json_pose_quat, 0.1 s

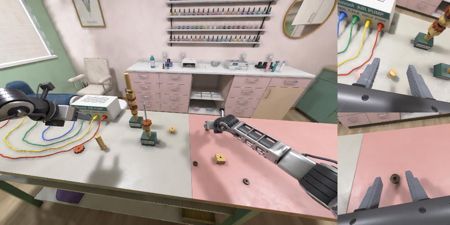R 672 -185 52, 69 13 -71, 18 -98 0, 46. L 462 430 225, 67 4 -74, 5 -100 0, 54. Base. Head 6 36. Camera 127 10 524, 81 9 -58, 11 -99 0
{"right": {"position": [0.672, -0.185, 0.052], "rotation": [0.034, -0.921, -0.085, -0.380], "gripper": 0.046}, "left": {"position": [0.462, 0.430, 0.225], "rotation": [0.010, -0.933, -0.023, -0.359], "gripper": 0.054}, "base": [0.000, 0.000, 0.000], "head": [0.113, 0.621]}

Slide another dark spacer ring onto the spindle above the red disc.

{"right": {"position": [0.672, -0.184, 0.051], "rotation": [0.034, -0.920, -0.084, -0.382]}, "left": {"position": [0.461, 0.430, 0.225]}}
